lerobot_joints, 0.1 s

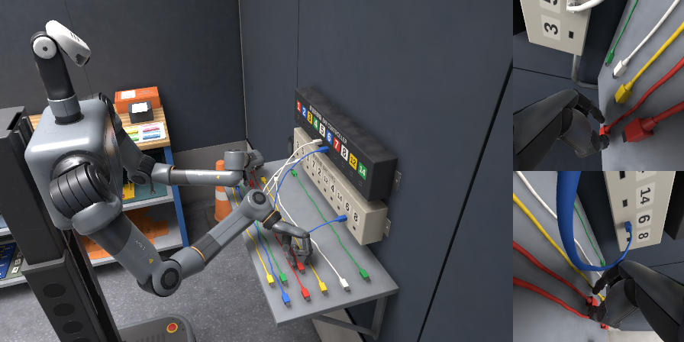R joints 19 13 -34 82 -38 -88 45, 591 -232 22, -4 -62 -79, 94 -30 19, 10, tips 17 27 124, 25 65 125, 6 44 75, -13 40 67. L joints 13 14 -23 85 -41 -79 37, 592 309 23, -3 63 -78, -94 -28 -19, 11, tips 17 -27 124, 25 -65 125, 6 -44 75, -13 -40 67. Torso joints 707. Base. Camera 275 -961 870, 21 81 -55, 96 -28 -4
{"right_j1.pos": 19.2, "right_j2.pos": 12.6, "right_j3.pos": -34.1, "right_j4.pos": 82.2, "right_j5.pos": -37.7, "right_j6.pos": -88.4, "right_j7.pos": 45.0, "right_grip.pos": 11, "right_thumb_x.pos": 16.8, "right_thumb_y.pos": 27.4, "right_thumb_z.pos": 123.6, "right_index_x.pos": 25.1, "right_index_y.pos": 64.8, "right_index_z.pos": 124.7, "right_middle_x.pos": 5.6, "right_middle_y.pos": 43.9, "right_middle_z.pos": 75.0, "right_ring_x.pos": -13.1, "right_ring_y.pos": 40.3, "right_ring_z.pos": 66.5, "left_j1.pos": 13.3, "left_j2.pos": 13.6, "left_j3.pos": -22.6, "left_j4.pos": 85.3, "left_j5.pos": -40.6, "left_j6.pos": -78.6, "left_j7.pos": 36.7, "left_grip.pos": 11, "left_thumb_x.pos": 16.9, "left_thumb_y.pos": -27.4, "left_thumb_z.pos": 123.5, "left_index_x.pos": 25.2, "left_index_y.pos": -65.3, "left_index_z.pos": 125.2, "left_middle_x.pos": 5.6, "left_middle_y.pos": -43.6, "left_middle_z.pos": 74.9, "left_ring_x.pos": -13.1, "left_ring_y.pos": -40.5, "left_ring_z.pos": 66.8, "t1.pos": 706.5, "forward.pos": 0.0, "left.pos": 0.0, "turn_left.pos": 0.0}

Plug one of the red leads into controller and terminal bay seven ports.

{"right_j1.pos": 19.1, "right_j2.pos": 12.6, "right_j3.pos": -34.1, "right_j4.pos": 82.0, "right_j5.pos": -37.8, "right_j6.pos": -88.1, "right_j7.pos": 45.3, "right_grip.pos": 11, "right_thumb_x.pos": 16.9, "right_thumb_y.pos": 27.5, "right_thumb_z.pos": 123.6, "right_index_x.pos": 25.2, "right_index_y.pos": 65.3, "right_index_z.pos": 124.8, "right_middle_x.pos": 5.6, "right_middle_y.pos": 43.7, "right_middle_z.pos": 74.9, "right_ring_x.pos": -13.4, "right_ring_y.pos": 40.3, "right_ring_z.pos": 66.6, "left_j1.pos": 13.2, "left_j2.pos": 13.7, "left_j3.pos": -22.5, "left_j4.pos": 85.2, "left_j5.pos": -40.5, "left_j6.pos": -78.3, "left_j7.pos": 36.9, "left_grip.pos": 11, "left_thumb_x.pos": 16.8, "left_thumb_y.pos": -27.4, "left_thumb_z.pos": 123.5, "left_index_x.pos": 25.1, "left_index_y.pos": -64.9, "left_index_z.pos": 124.9, "left_middle_x.pos": 5.6, "left_middle_y.pos": -44.3, "left_middle_z.pos": 74.4, "left_ring_x.pos": -13.4, "left_ring_y.pos": -40.4, "left_ring_z.pos": 66.9, "t1.pos": 706.6, "forward.pos": 0.0, "left.pos": 0.0, "turn_left.pos": 0.0}
